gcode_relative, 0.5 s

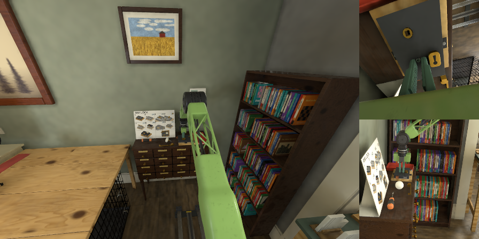R 1015 -172 42, 0 0 -100, -98 22 0, 12. Camera 28 168 744, 86 -26 -43, -29 -96 0

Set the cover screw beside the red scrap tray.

G91 G1 X-1.4 Y-8.0 Z0.9 A0.0 B0.0 C-0.1 S0.0
